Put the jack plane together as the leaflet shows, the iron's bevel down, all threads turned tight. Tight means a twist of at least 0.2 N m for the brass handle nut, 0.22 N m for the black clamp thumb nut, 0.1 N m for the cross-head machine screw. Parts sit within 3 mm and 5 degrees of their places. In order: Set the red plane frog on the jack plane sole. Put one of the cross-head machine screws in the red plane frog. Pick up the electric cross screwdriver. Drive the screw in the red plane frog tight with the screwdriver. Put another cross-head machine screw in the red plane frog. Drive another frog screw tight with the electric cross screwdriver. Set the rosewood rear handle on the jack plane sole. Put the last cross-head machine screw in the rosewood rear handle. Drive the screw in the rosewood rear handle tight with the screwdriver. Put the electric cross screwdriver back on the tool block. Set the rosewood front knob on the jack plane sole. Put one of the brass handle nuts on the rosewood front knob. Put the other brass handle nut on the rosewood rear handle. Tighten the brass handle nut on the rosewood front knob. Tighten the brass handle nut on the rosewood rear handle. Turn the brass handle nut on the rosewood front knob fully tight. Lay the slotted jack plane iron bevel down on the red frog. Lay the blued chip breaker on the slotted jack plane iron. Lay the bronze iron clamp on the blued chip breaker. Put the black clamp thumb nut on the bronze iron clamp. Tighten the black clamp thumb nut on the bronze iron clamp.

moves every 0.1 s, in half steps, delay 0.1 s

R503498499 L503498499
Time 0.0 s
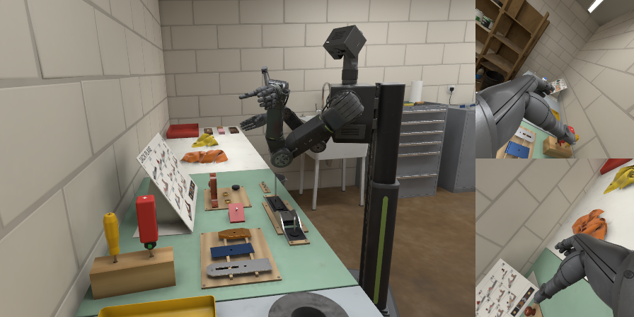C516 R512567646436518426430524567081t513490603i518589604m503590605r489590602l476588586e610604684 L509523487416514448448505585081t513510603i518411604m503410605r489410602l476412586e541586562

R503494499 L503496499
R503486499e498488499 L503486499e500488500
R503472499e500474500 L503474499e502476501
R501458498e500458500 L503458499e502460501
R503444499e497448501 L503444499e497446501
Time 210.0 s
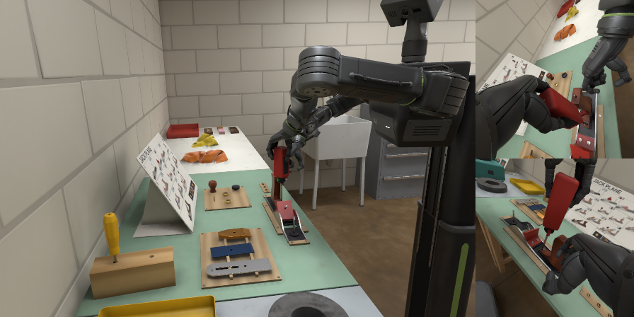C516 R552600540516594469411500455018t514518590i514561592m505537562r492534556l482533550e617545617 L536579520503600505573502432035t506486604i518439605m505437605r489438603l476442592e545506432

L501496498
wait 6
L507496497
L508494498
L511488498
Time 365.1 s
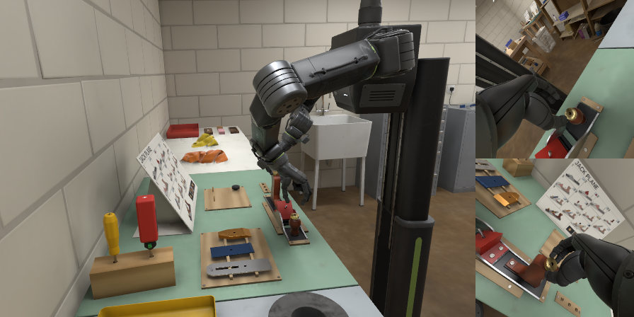C516 R534596534501600500403501477025t512523604i520562605m504559605r492534548l482534543e573539614 L540600472500600500404500526032t513483604i520438605m506438606r492466556l482467550e522514422

R502498501498374499500i500499500
R502496501497372501500i500497500m500499500e457408531
R500496500496372499500i500496500
R499496502496372499500
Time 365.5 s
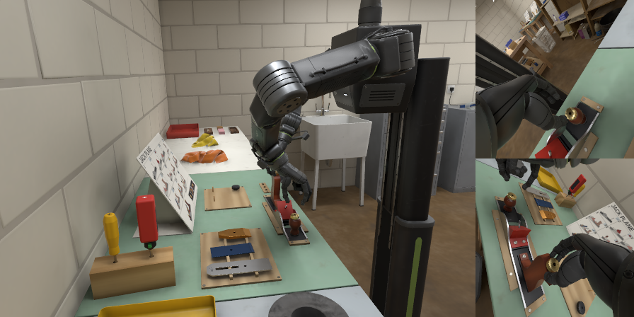C516 R534597534501600502439502421027t511522604i520561605m504562605r492534548l482534543e567526619 L540600472500600500404500526032t513483604i520438605m506438606r492466556l482467550e522514422

R496496502496374499500
R493496503497374501500
R492494502497374501500
R496494499498372499500
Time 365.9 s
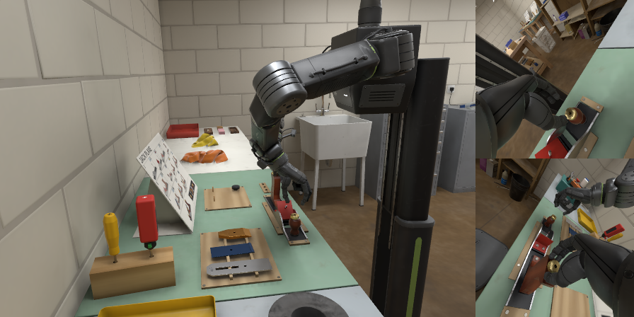C516 R534597534500600501504501400025t512522604i520559605m504560605r492534548l482534543e553515615 L540600472500600500404500526032t513483604i520438605m506438606r492466556l482467550e522514422

R499494497497370498500
R501496496497370498500
R501496496498384499500t501504500i500496500m501501500r499499508l501499507
R501496496499416497500
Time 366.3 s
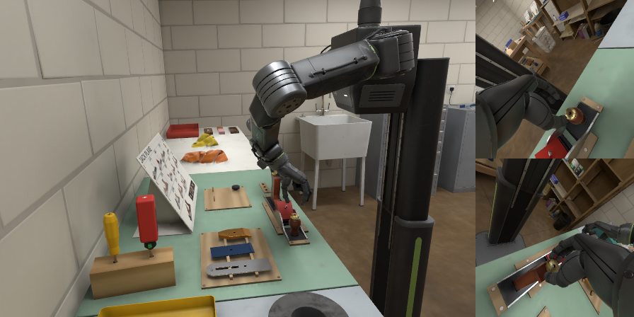C516 R533596534499600500568500426025t512522604i520558605m505560605r492534548l482534543e543516606 L540600472500600500404500526032t513483604i520438605m506438606r492466556l482467550e522514422

R502496497501450498500
Rt501500500i500501500r500501502l500500502
R504498498502508501500t500505499i499499500m500497500r500501500e499494502
R504498501502552501500t501511497i499497499m500495499r500500498l500500498e524492529
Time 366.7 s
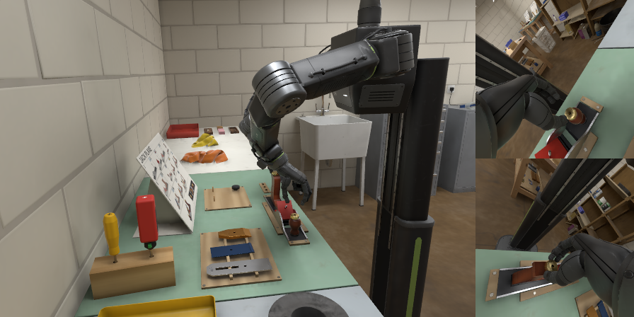C516 R533596534500600499586500449024t513522605i520556605m505561605r492534555l482533550e539517602 L540600472500600500404500526032t513483604i520438605m506438606r492466556l482467550e522514422

R504500501500592500500t501514496i499495499m500494498r500500497
R504500501500616500500
R504498501500626500500i499494499m500496499r500500498l501500498e566488563
R503498499500628500500t502510498i499496499r500500498
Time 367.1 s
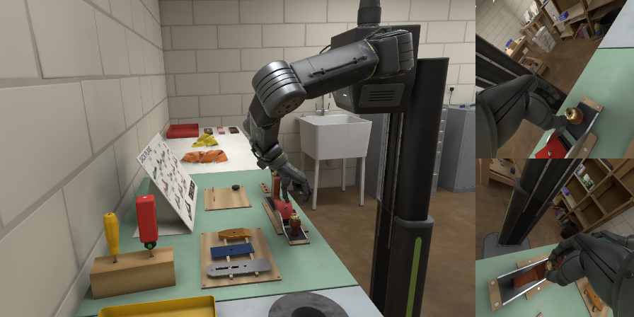C516 R533596534500600501554501416018t512525604i520554605m506558604r492534553l482533548e548515611 L540600472500600500404500526032t513483604i520438605m506438606r492466556l482467550e522514422

R502498497497630501500t502506498m499496499r500500498l501501498e572506550 L502500497
R501498496497628501500t501506498m499493498r500500498l500500498
R501498496497628501500i500496499m499492498r500500498
R499496497496630502500i500497499m500493498r500500498l500500498
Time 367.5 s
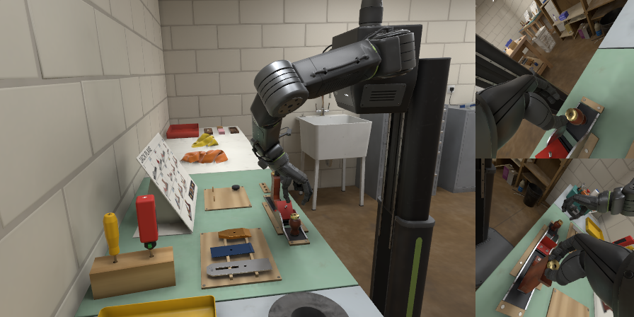C516 R534597534501600502487502401016t514527603i519553604m505559605r492534550l483533545e560518618 L541600472500600500404500526032t513483604i520438605m506438606r492466556l482467550e522514422

R497496501498632503500t500506499m500493498r500501498
R496496502499634504500t500508498m499491497
R495498504501634506500t499507498i499498499r500501499l500501499
R495498504501634506500i499496499m499489496r500501499
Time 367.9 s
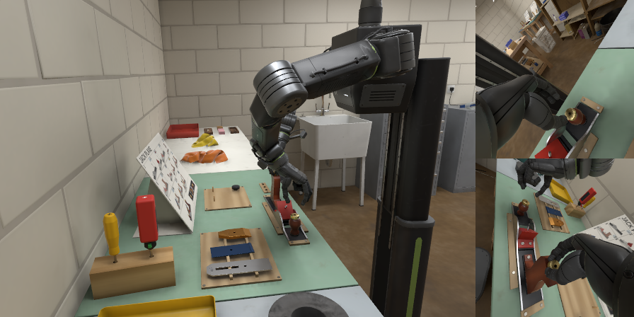C516 R534596533502600500426502433015t514529603i520552604m506560605r492534548l482533544e571532618 L541600472500600500404500526032t513483604i520438605m506438606r492466556l482467550e522514422

R495498507501616506500e514586449
R500498507501578503500t501506498i499496499m500491497l500501499
Rt502509498i498495499r499501499
R504500505502516501500t502511497m500493498
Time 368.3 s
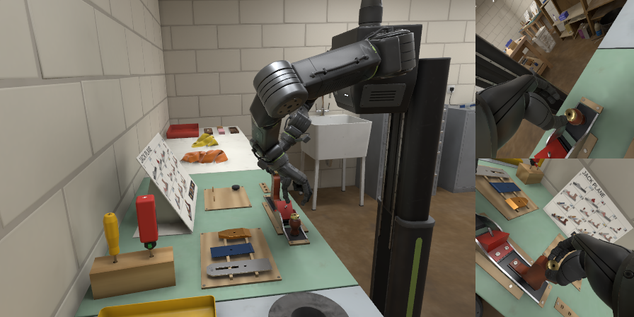C516 R533596533500600499401500484018t512526604i521555605m505558604r492535548l482535543e573542611 L540600472500600500404500526032t513483604i520438605m506438606r492466556l482467550e522514422

R504500505i498493498
Ri498492498
hold
Rt501509498i498493498m500495499
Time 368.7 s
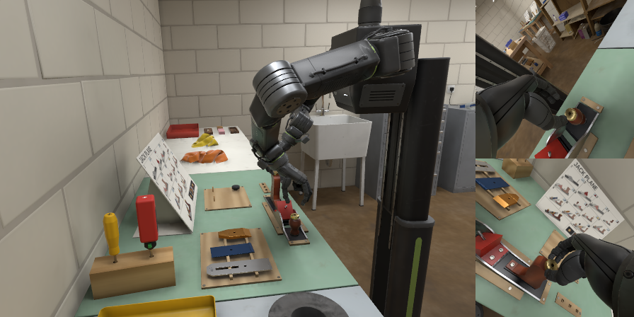C516 R533596533500600499401500488019t513526604i521556605m506558605r491536547l482535542e573543611 L540600472500600500404500526032t513483604i520438605m506438606r492466556l482467550e522514422

Rt501503499i499497499m500498499
R504498505t500499500i500501500m500501500
Rt500499500i500501500m500501500
Rt500498500i500502500m500502500
R504490501501498503500t500498500i500501500m500503500
